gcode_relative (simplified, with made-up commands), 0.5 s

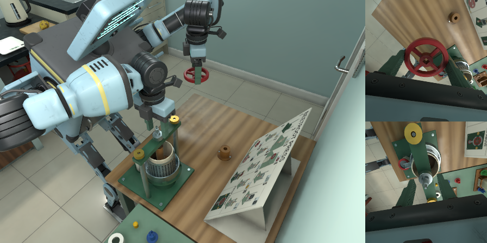R 453 -96 1038, 1 0 -100, 100 1 1, 48. L 419 169 1082, 0 0 -100, 63 -78 0, 88. Base. Camera 830 -473 1578, -43 58 -69, 82 58 -3

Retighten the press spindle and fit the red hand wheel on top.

T1 G91 G1 X-0.2 Y-0.1 Z-16.1
T2 G91 G1 X0.0 Y0.0 Z0.0 A0.0 B0.0 C0.0 S78.6
